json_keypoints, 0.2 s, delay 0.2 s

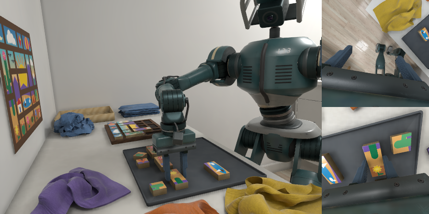R 568 -86 28, 0 0 -100, 87 -50 0, 37. L 394 283 295, 0 0 -100, 0 -100 0, 110. Base. Camera 1042 314 338, -72 -67 -18, -67 74 -6
{"right": {"points": [568.5, -85.8, 148.4, 543.9, -71.5, 28.5, 592.9, -99.7, 28.4]}, "left": {"points": [393.5, 282.6, 415.2, 393.6, 217.6, 295.3, 393.4, 347.6, 295.2]}, "base": [0.0, 0.0, 0.000]}

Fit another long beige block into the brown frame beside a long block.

{"right": {"points": [568.4, -85.7, 167.4, 546.3, -72.6, 47.5, 590.4, -98.5, 47.4]}, "left": {"points": [393.5, 282.4, 415.3, 393.6, 217.4, 295.3, 393.4, 347.4, 295.3]}, "base": [-0.2, 0.0, 0.000]}
